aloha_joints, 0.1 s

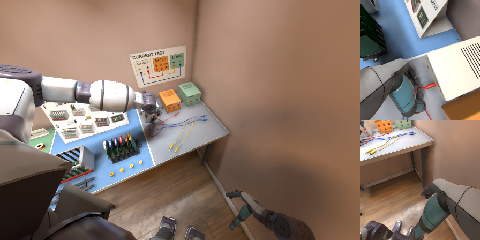R joints -30 13 10 134 40 -80 13, 231 -201 -22, -35 45 -82, 93 4 -37, 119, tips 21 -14 152, 30 130 154, 6 130 154. L joints 87 63 -113 108 -122 62 23, 616 375 59, 65 -24 -72, 52 -56 65, 11, tips 24 -36 133, 26 -80 135, 9 -54 92. Torso joints 569. Base. Head 19 49. Camera 100 25 724, 62 21 -76, 32 -95 0
[1.520, 1.093, -1.968, 1.891, -2.131, 1.085, 0.399, 0.09, 0.024, -0.036, 0.133, 0.026, -0.080, 0.135, 0.009, -0.054, 0.092, -0.523, 0.235, 0.182, 2.336, 0.691, -1.405, 0.225, 1.00, 0.021, -0.014, 0.152, 0.030, 0.130, 0.154, 0.006, 0.130, 0.154, 0.569, 0.000, 0.000, 0.000, 0.323, 0.860]

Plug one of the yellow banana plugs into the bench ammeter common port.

[1.530, 1.108, -1.965, 1.999, -2.148, 1.164, 0.506, 0.09, 0.024, -0.036, 0.133, 0.026, -0.080, 0.135, 0.009, -0.054, 0.093, -0.521, 0.235, 0.183, 2.336, 0.692, -1.405, 0.225, 1.00, 0.021, -0.014, 0.152, 0.030, 0.130, 0.154, 0.006, 0.130, 0.155, 0.569, 0.000, 0.000, 0.000, 0.323, 0.860]
